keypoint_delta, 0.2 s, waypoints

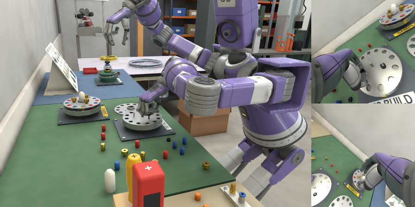R -154 93 996, 0 100 0, -88 0 -48, 34, tips 15 22 124, 23 71 125, 6 71 125, -10 40 66. L -19 371 870, 0 100 0, 89 0 46, 4, tips 18 -32 107, 18 -59 108, 7 -44 68, -10 -42 60. Base. Camera 436, 1 34 94, 100 -2 0

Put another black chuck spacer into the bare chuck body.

R500500500504501502496501498t500499500i500499500m500500500r500500501 L500507500496500498504500502t500499499i501504498m500500500r500500500 B500500500
